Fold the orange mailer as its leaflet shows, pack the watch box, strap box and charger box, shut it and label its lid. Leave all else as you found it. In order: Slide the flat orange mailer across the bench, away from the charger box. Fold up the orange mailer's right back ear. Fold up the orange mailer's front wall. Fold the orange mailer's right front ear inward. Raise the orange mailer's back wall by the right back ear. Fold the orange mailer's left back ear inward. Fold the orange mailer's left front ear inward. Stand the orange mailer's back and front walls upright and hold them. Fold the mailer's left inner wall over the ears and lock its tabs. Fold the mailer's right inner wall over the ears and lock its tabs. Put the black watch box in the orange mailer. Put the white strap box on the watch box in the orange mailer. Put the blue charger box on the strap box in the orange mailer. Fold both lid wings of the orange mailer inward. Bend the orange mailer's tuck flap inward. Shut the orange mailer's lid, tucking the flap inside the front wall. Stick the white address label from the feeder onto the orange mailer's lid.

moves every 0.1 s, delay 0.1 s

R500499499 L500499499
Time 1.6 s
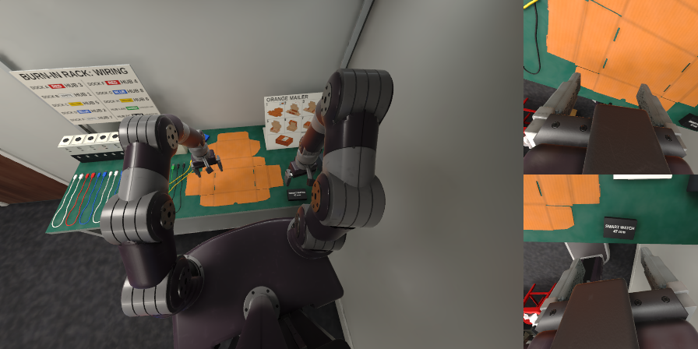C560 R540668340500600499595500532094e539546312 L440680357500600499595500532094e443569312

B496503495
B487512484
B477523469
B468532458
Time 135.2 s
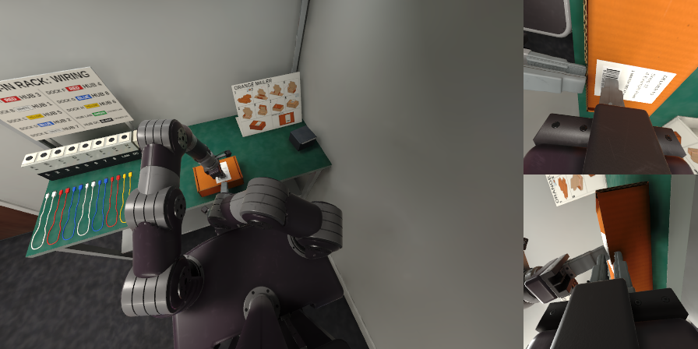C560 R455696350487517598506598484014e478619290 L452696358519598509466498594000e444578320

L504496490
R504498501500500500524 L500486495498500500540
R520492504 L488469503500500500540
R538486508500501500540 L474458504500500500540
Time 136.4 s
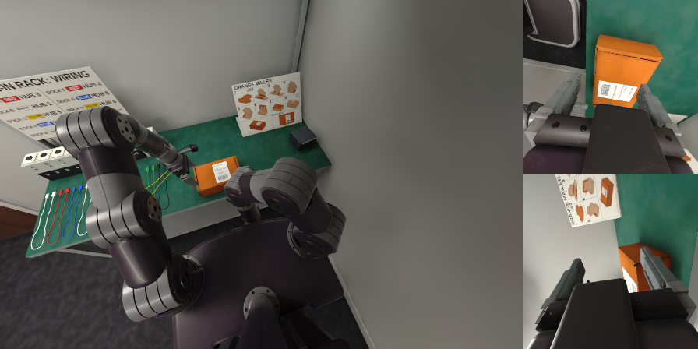C560 R484685358487517598506598483094e490606302 L424674349520598507466500594094e426561306

hold
R501499499
R509495501
R523489504e509491514 Le500501499
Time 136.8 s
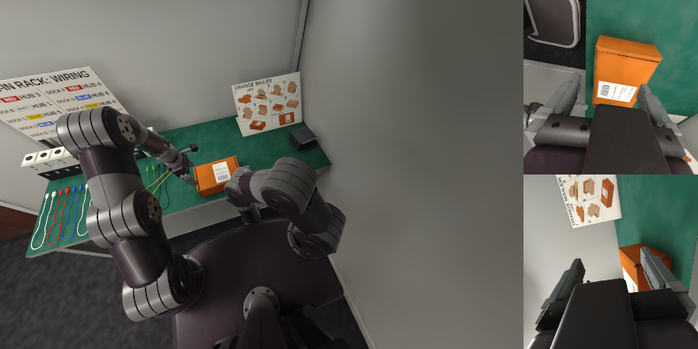C560 R486684359487517598506598484094e491606303 L424674349519598507466500594094e427561306

R533486506e514488521 Le500501498
R535485507e520488523 Le500502499
R536484507
R536483507e527489526 Le500500500
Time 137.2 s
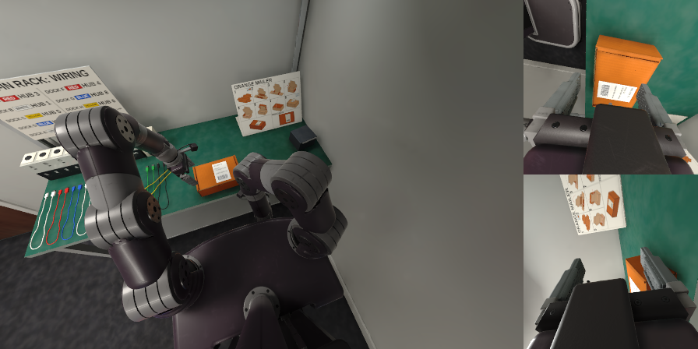C560 R499677362487518597506598483094e499599312 L424673349519598507466500594094e426560306

R528487505e522493522
R514493502e511498511
R504498500e502501503
Re498502501 Le500501500
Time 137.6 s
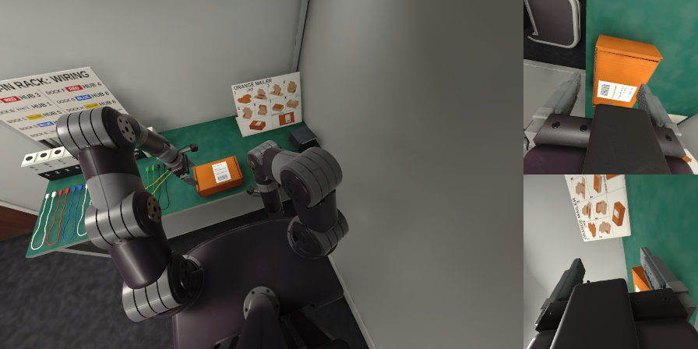C560 R506675363487517598506598483094e505598318 L424674349519598507466500594094e426561306

hold
hold
hold
hold
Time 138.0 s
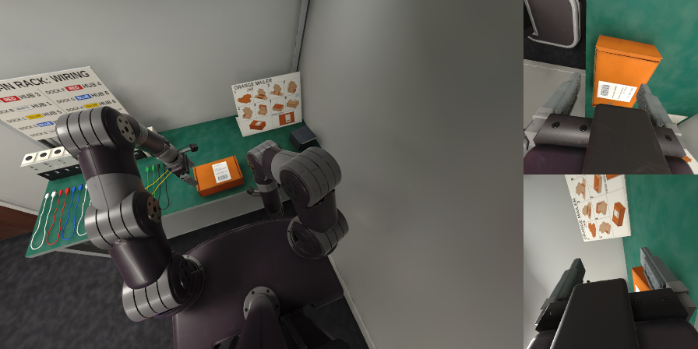C560 R506675363487517598506598483094e505598318 L424673349519598507466500594094e426561306

hold
hold
hold
hold
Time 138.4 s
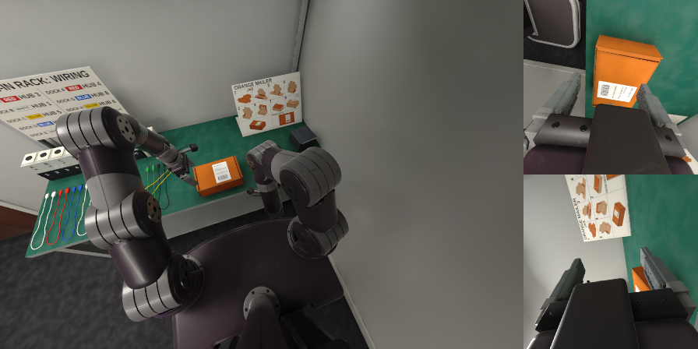C560 R506675363487517598506598483094e505598318 L424673349519598507466500594094e426561306

hold
hold
hold
hold
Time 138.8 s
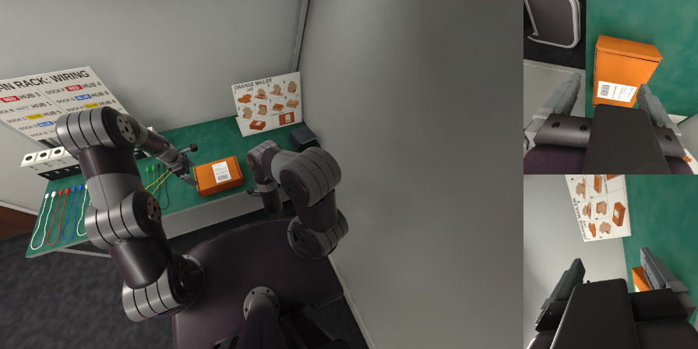C560 R506675363487517598506598483094e505598318 L424673349519598507466500594094e426561306

done
